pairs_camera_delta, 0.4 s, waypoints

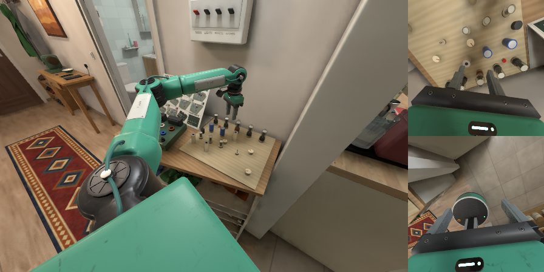R 506 192 257, 0 77 64, 62 50 -60, 110. L 146 -113 736, 1 77 64, -40 -59 71, 49. Base. Head 52 40. Camera 564, 0 -76 -64

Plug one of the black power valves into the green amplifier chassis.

R: position x=+0 y=+0 z=+0 rotation rx=+0.0 ry=+0.0 rz=+0.0 | L: position x=-5 y=-1 z=+21 rotation rx=-0.2 ry=-24.3 rz=-20.3 | base forward=+0 left=+0 turn_left=+0.0
